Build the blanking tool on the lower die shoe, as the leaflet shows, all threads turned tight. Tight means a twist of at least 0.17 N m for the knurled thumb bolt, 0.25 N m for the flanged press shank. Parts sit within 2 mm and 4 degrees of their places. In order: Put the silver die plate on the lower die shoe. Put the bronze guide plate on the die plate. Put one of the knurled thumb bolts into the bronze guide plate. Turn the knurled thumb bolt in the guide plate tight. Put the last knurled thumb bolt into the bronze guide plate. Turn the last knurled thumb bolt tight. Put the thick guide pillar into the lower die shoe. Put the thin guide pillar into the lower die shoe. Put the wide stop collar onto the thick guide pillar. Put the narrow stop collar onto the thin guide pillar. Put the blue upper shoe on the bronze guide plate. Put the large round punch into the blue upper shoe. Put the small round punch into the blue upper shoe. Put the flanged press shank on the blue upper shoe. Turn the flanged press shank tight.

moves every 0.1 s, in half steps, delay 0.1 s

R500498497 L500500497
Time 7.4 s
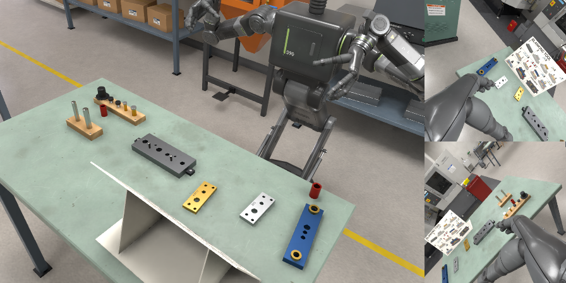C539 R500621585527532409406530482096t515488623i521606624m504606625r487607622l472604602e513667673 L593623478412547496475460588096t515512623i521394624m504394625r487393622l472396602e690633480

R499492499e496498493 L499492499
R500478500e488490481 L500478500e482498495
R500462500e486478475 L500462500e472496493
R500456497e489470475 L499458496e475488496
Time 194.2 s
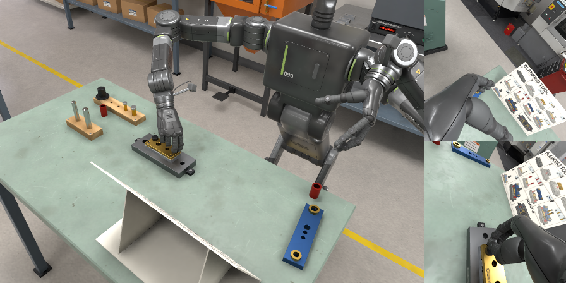C539 R480688469500600499534499406000t526551618i523557625m504554624r490543556l478542551e468621567 L575613408412547497476460588096t515512623i521394624m504394625r487393622l472396602e665631408

Rt494513492i497484493r500500499
R502498502500500500500t493505497i499488496m501492496r500501498l500501498
Rt492497500i500493498m501496498
Rt491489503i501498500m501501500r500501498
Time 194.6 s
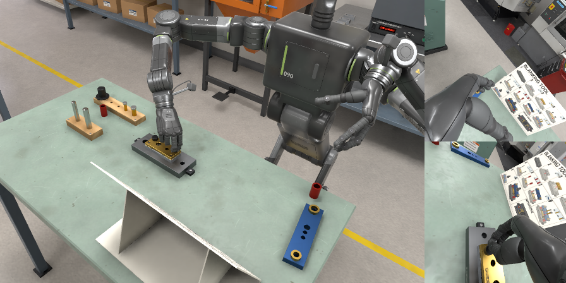C539 R479687469500600499534499406000t524550618i522557625m505551622r490544555l478543550e468621567 L575613408412547497476460588096t515512623i521394624m504394625r487393622l472396602e665631408

Rt492488504i501499501m501506503
Rr500499502l501498502
Rt498499501i500498500m500501501r500498505l501498504
R500498502t499503499i499497498m500499500r500498506l501498505
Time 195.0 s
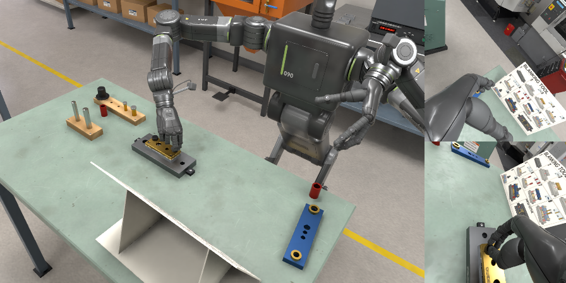C539 R479687469500600499534499406000t517540622i523556626m506554624r490543555l478542550e468621567 L575613408412547497476460589096t515512623i521394624m504394625r487393622l472396602e665631408

R500496502t499504499i499496498l501499504
R500494500t500505499m500498499r500499502
R502494500
Rt501504499i500497499r500500501
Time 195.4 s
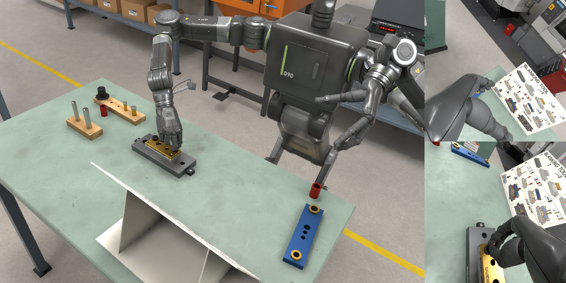C539 R479686469500600499534499406000t516543621i522553625m506553623r490541560l479540555e468621567 L575613408412547497476460589096t515512623i521394624m504394625r487393622l472396602e665631408

Rt499494503i501498501m500500502r500499506l500499505
Rt499496503i501497501m500499502
Rm500498501
Rt500498501i500502499m500504500r500500501
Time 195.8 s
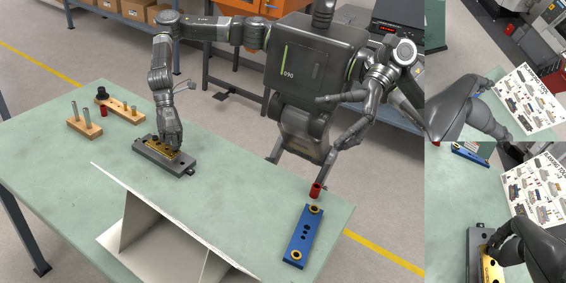C539 R479686469500600499534499406000t515539624i524552626m506553625r490540566l479539559e468621567 L575613408412547497476460589096t515512623i521394624m504394625r487393622l472396602e665631408

R499498504t500492500i499506498m500510500
R497496505502500500500t500487500i500512499m500516500
Rt500486500i500515500m500514500
R500498502i501514501
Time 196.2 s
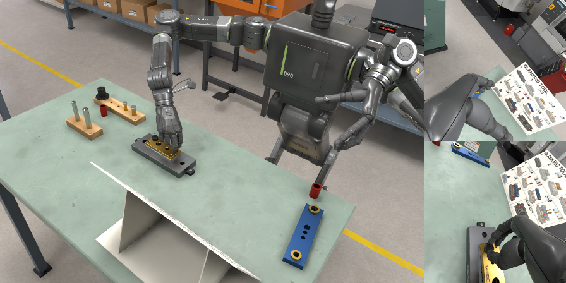C539 R479686470500600500534500406017t515530624i523559624m506564625r490540566l478539560e468621568 L575613408412547497476460589096t515512623i521394624m504394625r487393622l472396602e665631408

hold
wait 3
Rt500502500i500499500m500499500
Rt500504500
Rt500501500
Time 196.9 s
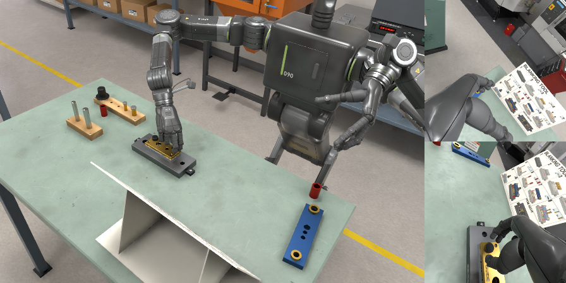C539 R479686470500600500534500406033t515523624i524570625m506570625r490540566l478539560e468621568 L575613408412547497476460589096t515512623i521394624m504394625r487393622l472396602e665631408

Rt500504500i500498500m500499500
Rt501509498i499495499m500496499r500500497l500500498
Rt500501500i499500500m500500501r500500499l501500500
Rt500497500i500501500r500500501
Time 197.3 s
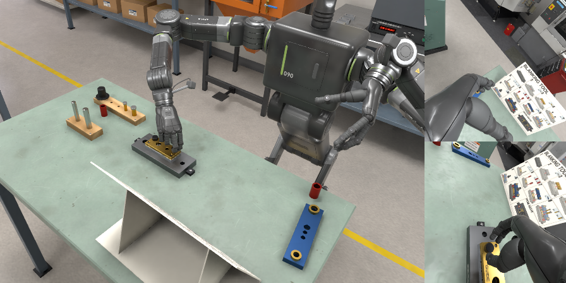C539 R479686470500600500534500406025t515528624i524567625m506568625r490540566l478539559e468621568 L575613408412547497476460589096t515512623i521394624m504394625r487393622l472396602e665631408

Rm500501501l500500501
Rr500500501
Rt500500501m500498499
R502506500500494500500t500502500
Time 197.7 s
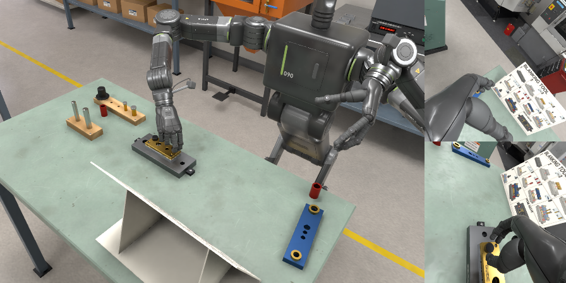C539 R479686470500600500534500406028t515526624i524568625m506568626r490540566l479539560e468621568 L575613408412547497476460589096t515512623i521394624m504394625r487393622l472396602e665631408

R502514500500486500500t501508499i500497500m500496499r500500498l501500499
R502514500500468500500t500501500i500498500m500499500r499500500l501500500
R500504500500450500500t500505499m500498500r500500499
R500500498500438500500t499497501m500501501r500500501l500500501
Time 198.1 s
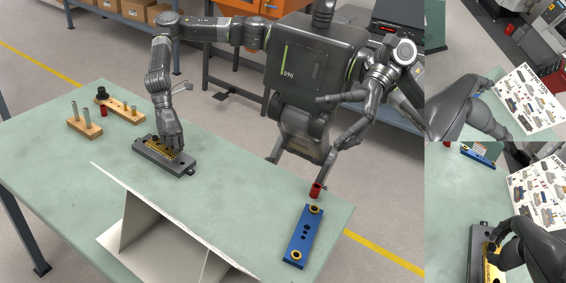C539 R479688470500600500545500411021t516530624i524566625m506565625r490540565l479539559e468622566 L575613408412547497476460589096t515512623i521394624m504394625r487393622l472396602e665631408

R500498498500436500500
R502500500500436500500e497506450
R502500500500438500500
R500500500500458500500
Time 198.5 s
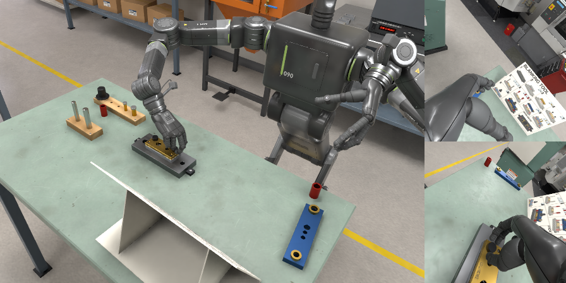C539 R479688470500600500580500440024t515528625i524566625m506566625r490540566l479539560e467625557 L575613408412547497476460589096t515512623i521394624m504394625r487393622l472396602e665631408

R500498500500482500500
R502498502
hold
Rt500503500m500498500
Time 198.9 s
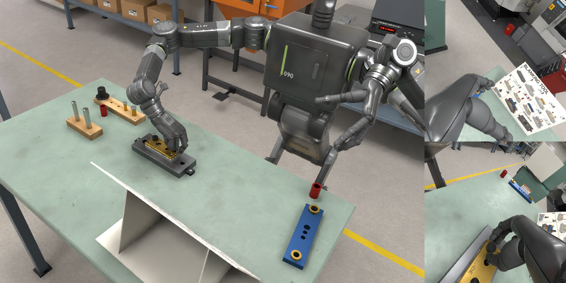C539 R479689470500600500590500456024t515528625i524566625m506566626r490540566l479539560e467626552 L575613408412547497476460589096t515512623i521394624m504394625r487393622l472396602e665631408

Rt500506500i500496501m500495500
R503500505t500506500m500494500
R503500505500504500500t500501500i500495500m500494500
R503498503500506500500i500493499m500499499
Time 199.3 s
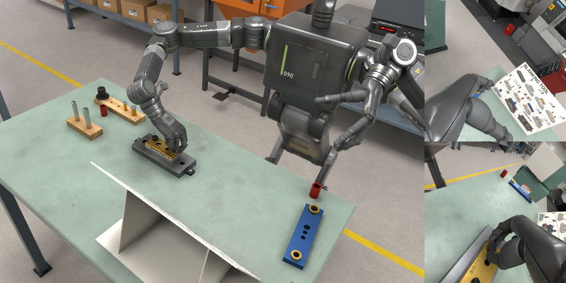C539 R479689470500600500590500456018t515530625i524564626m506562626r490540566l479539560e467626552 L575613408412547497476460589096t515512623i521394624m504394625r487393622l472396602e665631408

R503498503500512500500i500493499m500500499
R502500502500520500500
R502500502500526500500t502515496i499496499m500493498r500500499l500500499
R500498502500528500500t503527491i498492496m499487495r500500497l500500497
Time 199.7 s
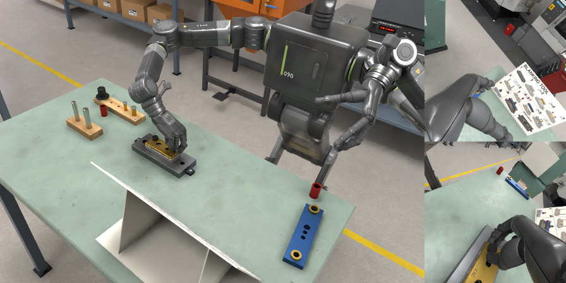C539 R479689470500600500585500448017t514529625i524558626m506562625r490540566l479539560e467626554 L575613408412547497476460588096t515512623i521394624m504394625r487393622l472396602e665631408

R500498500500530500500t504530489i497490496m499486494l501500497
R500498500500530500500t504528489i498489495m499485493r500500497
R500496498498522500500t505529488i498488495m500484493r500500497l501501498
R500496498t507532487i497487495m500482492l500500498
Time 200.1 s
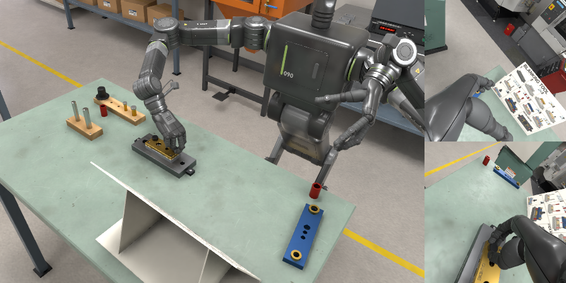C539 R479689471500600501572500431013t512532624i524558625m505562626r490540563l479539557e467625559 L575613408412547497476460589096t515512623i521394624m504394625r487393622l472396602e665631408

Rt508535484i497486494m499480490r500500497l500500498
Rt508536483i496485494r500500497l500500498
Rl500501498
R503496497500512502500i496484493m505484492r500501497l500501498e500490508
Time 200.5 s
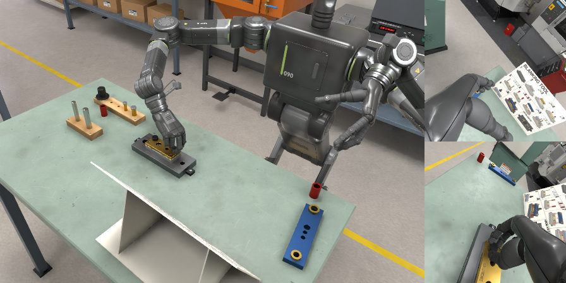C539 R479689471500600500569500428010t512533624i524558625m500558624r490540560l479540554e467625561 L575613408412547497476460589096t515512623i521394624m504394625r487393622l472396602e665631408

R503496497500528502500
R503496497500536500500i497483492l500501498
R504498501500536498500
R505498503500526500500i496481492m498483491r500501499
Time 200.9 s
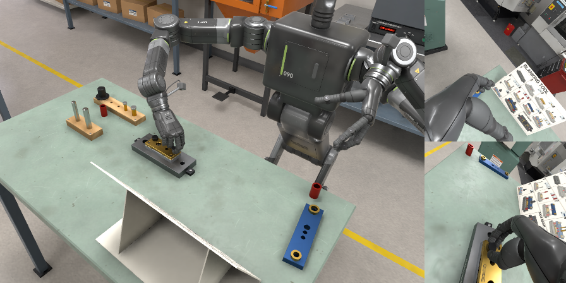C539 R479689470500600499556500417013t513532625i524559625m507560626r490541557l478541552e467623563 L575613408412547497476460589096t515512623i521394624m504394625r487393622l472396602e665631408

hold
hold
Rt510536483r499502499
hold
R504498501502512500500
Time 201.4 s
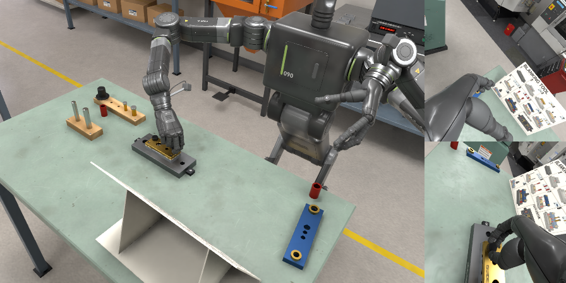C539 R479689470500600499547499412012t511533624i525559625m506560625r490542556l478542551e468623566 L575613408412547497476460589096t515512623i521394624m504394625r487393622l472396602e665631408

R504498501502526500500t511536483
R502498500500534500500
R502498500500536500500e501486513
R502498500500536500500t514536483m499482491
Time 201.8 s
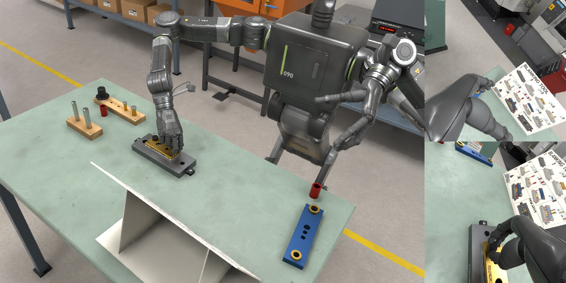C539 R479689470500600500533500406011t509533624i525558625m506560625r490543556l478542551e468622567 L575613408412547497476460589096t515512623i521394624m504394625r487393622l472396602e665631408

R502496500500534500500
R500496500500524500500t518536483i495483492m500481490
hold
hold
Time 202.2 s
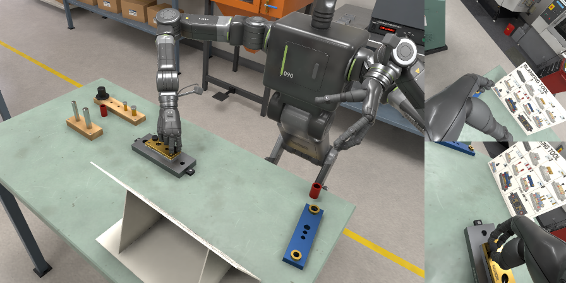C539 R479689470500600500512500401009t506534623i525557625m502558625r490543556l478542551e468621569 L575613408412547497476460589096t515512623i521394624m504394625r487393622l472396602e665631408

Rt520535483m504484491
Rt516531486i497485493
Rt508514496i499493497m502493497
R502494498t498500500i500499500m499500500
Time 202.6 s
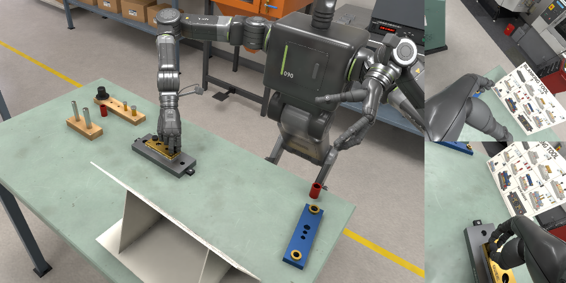C539 R479689470500600500511500401010t508534624i523558625m502559625r490543556l478542551e468621569 L575613408412547497476460589096t515512623i521394624m504394625r487393622l472396602e665631408

R502492498t498499500m498501500
R502490500t499499500i499501500m499502500
Rt500499499i499501499m499503500
Rt502496499i500504499m499505500r500499501l500499501
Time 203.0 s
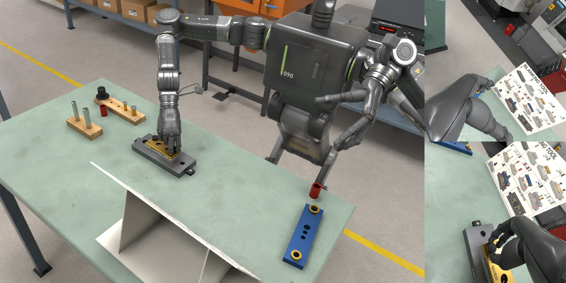C539 R479688470500600500510500401014t506531624i524560626m501560625r490543556l478542551e468620569 L575613408412547497476460589096t515512623i521394624m504394625r487393622l472396602e665631408

Rt505493500i500508500m502508500r500499502l500500503
Rt506495501m503506500r500498506l500499503
Rt505497501r500499504l501498506
R498490502t504497500i500504500m503504500r501497504
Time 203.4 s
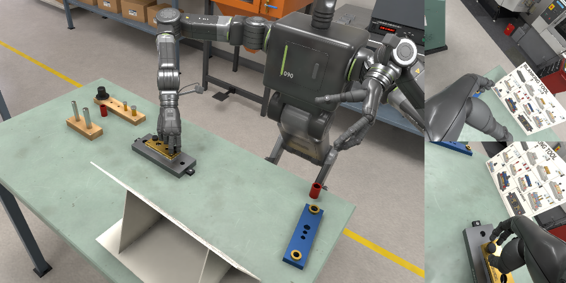C539 R479688470500600500510500401027t511526624i523567625m502567625r490542558l478541553e468620569 L575613408412547497476460589096t515512623i521394624m504394625r487393622l472396602e665631408

R491468502500502500500t502496500i500504500m503505500r500498503l500500503
R474452504500506500500m502504500r500499503l500500502
R442458513500512500500t501498500
R414470519500518500500
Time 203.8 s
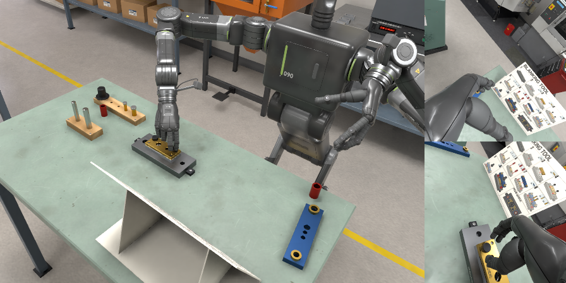C539 R477682470500600500508500400035t514522624i523571625m506572625r490539563l478540558e468619571 L575613408412547497476460589096t515512623i521394624m504394625r487393622l472396602e665631408

R401480523500520500500r500501501l501500501
R398482524500522500500r500501501e503492513
R398484524500522500500r500501501
R398482524500522502500r500500501
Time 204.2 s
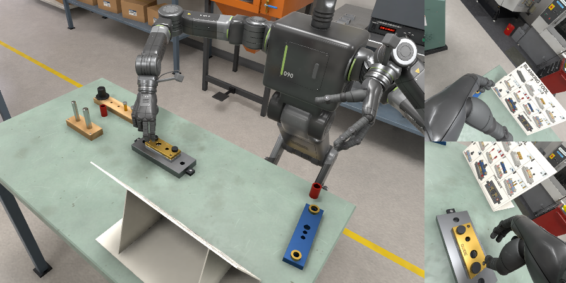C539 R460678474500600500496500400036t515521624i523572625m506572625r490540565l479539559e470618575 L575613408412547497476460589096t515512623i521394624m504394625r487393622l472396602e665631408

R400484527500522502500r500500501
R403484531500522500500
R405484538502524500500
R406482542502526502500
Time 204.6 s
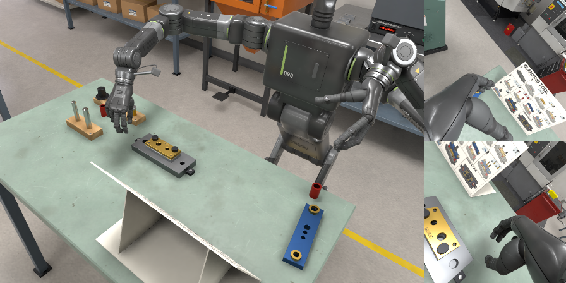C539 R435674481501600500478500402036t515521624i523572625m506572625r490540566l479539560e470618575 L575613408412547497476460589096t515512623i521394624m504394625r487393622l472396602e665631408

R409478547500526502500e500492502
R412478552500528502500e500490502
R415478559500528502500e500494502
R418480562502528500500e500496500
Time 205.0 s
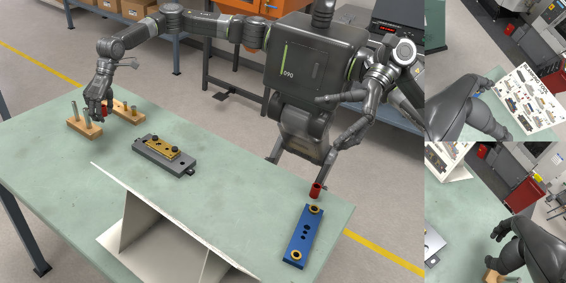C539 R416671491500600500460500408036t515521624i523572625m506572625r490540566l479539560e470617576 L575613408412547497476460589096t515512623i521394624m504394625r487393622l472396602e665631408

R420480564502528500500
R430486556500526502500
R455506537500518502500
R478516517
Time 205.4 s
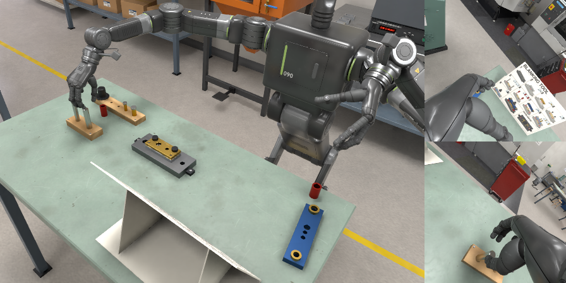C539 R399667504500600500442500418036t515521624i523572625m506572625r490540566l479539560e470616575 L575613408412547497476460589096t515512623i521394624m504394625r487393622l472396602e665631408

R495512505502502500500
hold
hold
hold
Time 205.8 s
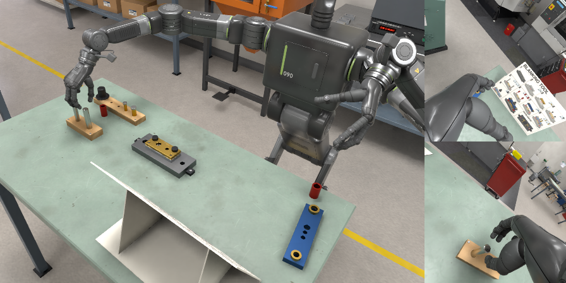C539 R395670506500600500439500421036t515521624i523572625m506572625r490540566l479539560e469617574 L575613408412547497476460589096t515512623i521394624m504394625r487393622l472396602e665631408

hold
hold
R502496498
hold
hold
R502496498
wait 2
R502506498
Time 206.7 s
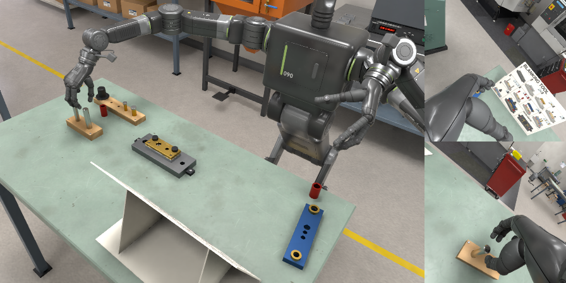C539 R396670506500600500439500421036t515521624i523572625m506572625r490540566l479539560e469617574 L575613408412547497476460589096t515512623i521394624m504394625r487393622l472396602e665631408

R502516498
R502528498
R502536500
R502534500
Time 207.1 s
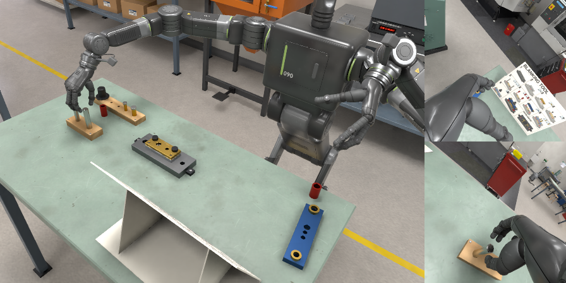C539 R396675506500600500439500421036t515521624i523572625m506572625r490540566l479539560e469618574 L575613408412547497476460589096t515512623i521394624m504394625r487393622l472396602e665631408

R502522500
R502510498498502502500
hold
R502498500500500500500
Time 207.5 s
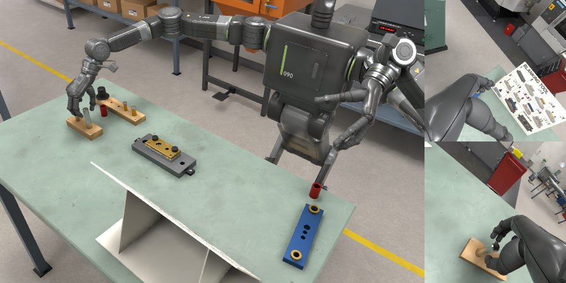C539 R396679506500600500439499421036t515521624i523572625m506572625r490540566l479539560e469620574 L575613408412547497476460589096t515512623i521394624m504394625r487393622l472396602e665631408

R502496500
hold
Rt500501500i500499500m500498500
Rt500504500i500496500m500495500
hold
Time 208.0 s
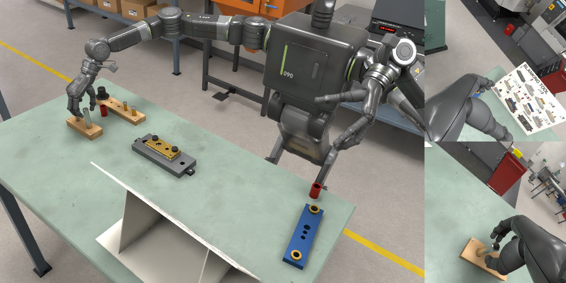C539 R396679506500600500439500421035t515522624i523571625m506571625r490540566l479539560e469620574 L575613408412547497476460589096t515512623i521394624m504394625r487393622l472396602e665631408

Rt500504500i500496500m500495500
Rt500503500i500496500m500495500
Rt500503500i500496500m500495500
Rt500503500i500496500m500495500
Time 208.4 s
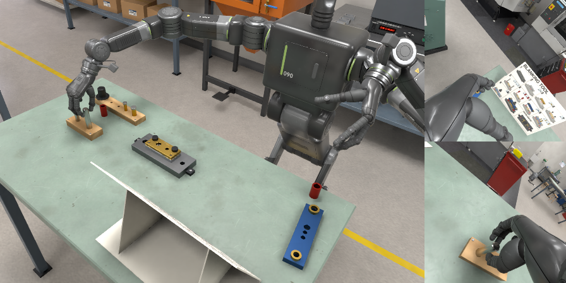C539 R396679506500600500439500421024t515526624i523566625m506565625r490540566l479539560e469620574 L575613408412547497476460589096t515512623i521394624m504394625r487393622l472396602e665631408

Rt500503500i500496500m500495500
Rt500504500i500496500m500495500
Rt500504500i500495500m500495500
Rt500499500i500495500m500499500
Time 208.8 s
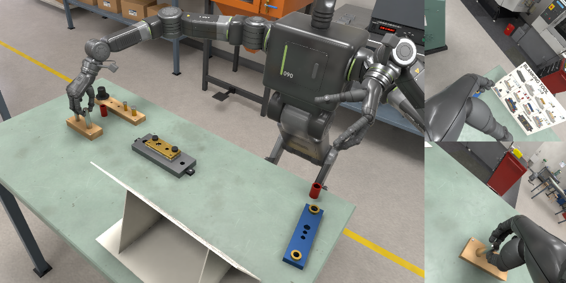C539 R396679506500600500439500421016t515530624i523561625m506560626r490540566l479539560e469620574 L575613408412547497476460589096t515512623i521394624m504394625r487393622l472396602e665631408

Ri500495500
Rt500506498i500499499m500497498
Rt501513497i499498499m500494498r500500497l500500497
Rt501513497
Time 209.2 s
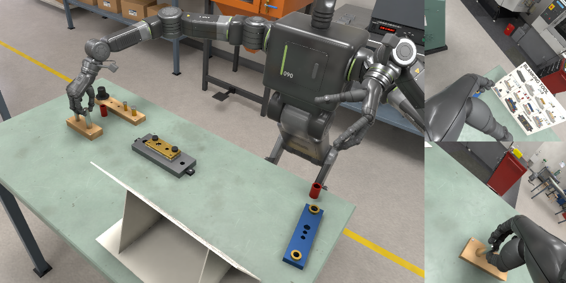C539 R396679506500600500439500421015t515529624i524559625m506558625r490540566l479539560e469620574 L575613408412547497476460589096t515512623i521394624m504394625r487393622l472396602e665631408

R502478498t501512497i499495498m500493497r500500497l501500497
R504454499r500500497l501501497
R515436487t500513496i499493497m500492496r500500497
R534432475t501515496m499491496r500500497l500500498e503476513
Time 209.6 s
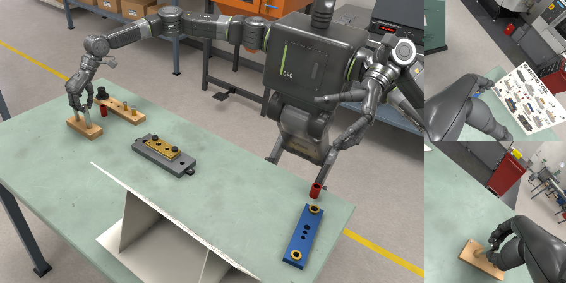C539 R396674506500600500439500421013t516531624i524559625m506558626r490540562l479540556e469619574 L574613408412547497476460589096t515512623i521394624m504394625r487393622l472396602e665631408

R554452459t501516495i499493498r500500497l500500498e505480515
R571480448l500500498e503490515
R583498451r500501498l500501498e504498517
R588500463l500501498e509498523
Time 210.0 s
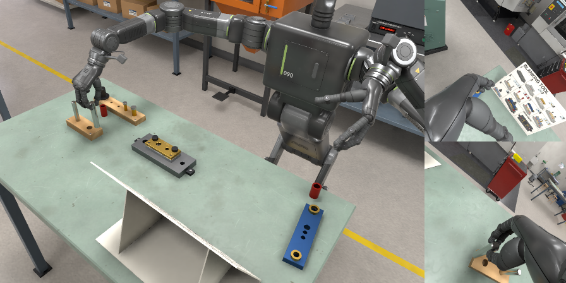C539 R408667497500600500439500421012t516532624i524559625m505558625r490540558l479540553e470616577 L575613408412547497476460589096t515512623i521394624m504394625r487393622l472396602e666631408

R594498472e511500525
R599498479r499501499l500501499e510500527
R600498486
R601496490
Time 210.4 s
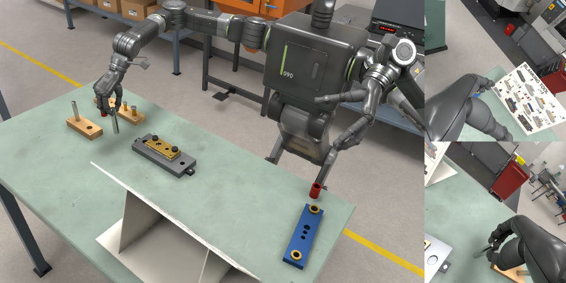C539 R425668491499600500439500421012t516532624i524559625m505558625r490541557l478541551e472616582 L575613408412547497476460589096t515512623i521394624m504394625r487393622l472396602e665631408

R601500490r500501499
R596504491
R571512494
R540522497
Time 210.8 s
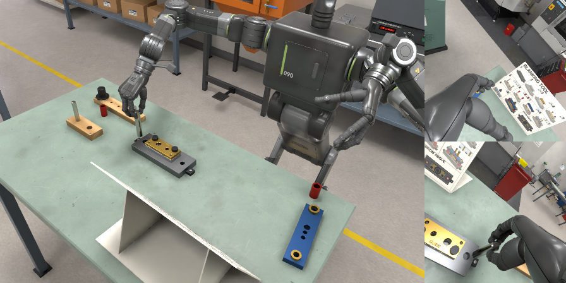C539 R446668489499600500439499421012t516532624i524559625m505558625r490542556l478542551e474616587 L575613408412547497476460589096t515512623i521394624m504394625r487393622l472396602e665631408

R515520499
R504508499
hold
hold
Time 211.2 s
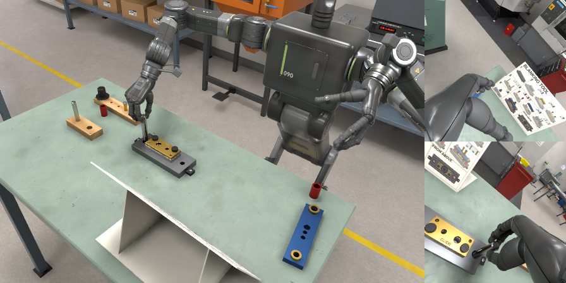C539 R451672489500600500439500421012t516532624i524559625m505558625r490542556l478542551e474617587 L575613408412547497476460589096t515512623i521394624m504394625r487393622l472396602e665631408

hold
R500496500
R500500500496498501500
R500500502
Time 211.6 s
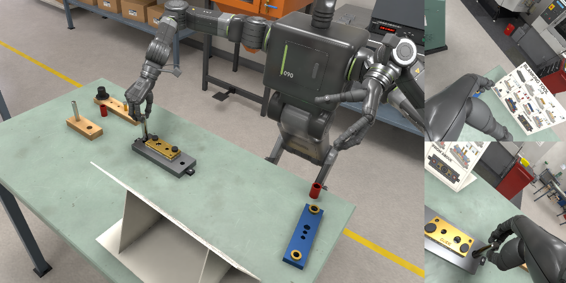C539 R450672489500600499439499421012t516532624i524559625m505558625r490542556l478542551e474617587 L575613408412547497476460589096t515512623i521394624m504394625r487393622l472396602e665631408

R502500502496500501500i498492497r500501499
R502502500
R502506500
R500508500
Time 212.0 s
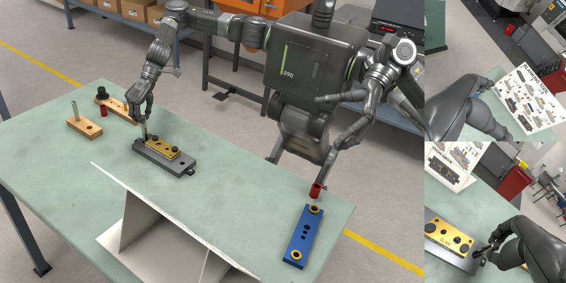C539 R450673489499600497439497420012t516532624i524559625m505558625r490543556l478542551e475618588 L575613408412547497476460589096t515512623i521394624m504394625r487393622l472396602e665631408

R500508498
R502508498
R502508500
R502508500
